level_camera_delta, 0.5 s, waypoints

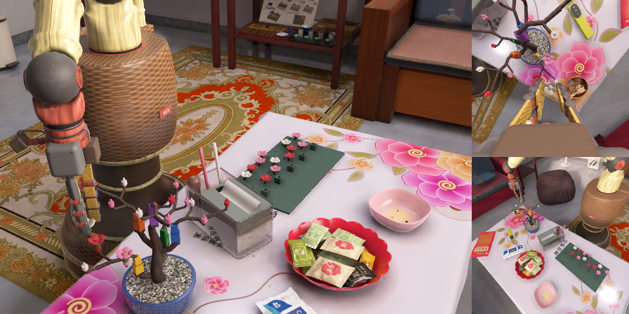R -284 565 728, 1 100 2, 7 2 -100, 27. Base. Camera 855, -1 51 86, 100 1 0

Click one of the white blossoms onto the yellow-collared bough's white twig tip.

R489522479499500500496 B500500500
